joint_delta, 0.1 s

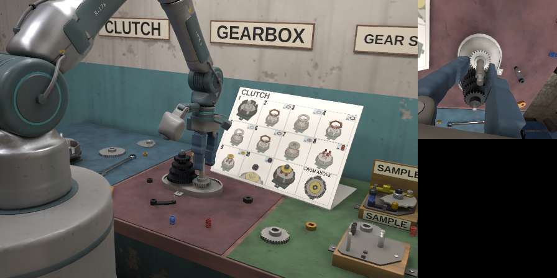R joints -11 46 101 0 38 -87, 558 103 81, -9 -1 -100, -99 -13 9, 36. Torso joints 261. Base. Camera -215 -680 497, 69 66 -29, 70 -71 2

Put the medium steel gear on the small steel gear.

R502452504499546498500 B500500500
